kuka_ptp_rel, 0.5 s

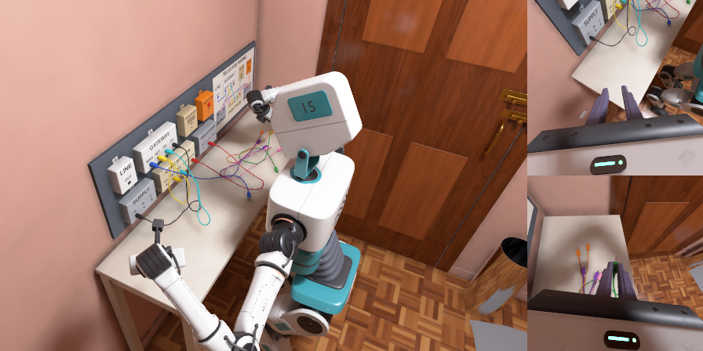R joints 144 56 -138 111 -88 114 141, 366 -469 177, -16 -62 -77, -97 24 1, 12. L joints 137 103 -93 109 -61 104 -30, 330 419 234, 38 -45 -81, -77 -64 0, 31. Torso joints 248. Base. Camera -147 877 1117, 29 -70 -66, -90 -43 6

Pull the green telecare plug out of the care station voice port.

R: PTP_REL {A1 -11.64, A2 17.10, A3 3.24, A4 2.03, A5 -17.94, A6 0.42, A7 -2.46}
R: GRIP(0.0)
L: PTP_REL {A1 -0.02, A2 0.09, A3 -0.03, A4 0.04, A5 -0.03, A6 -0.03, A7 -0.07}
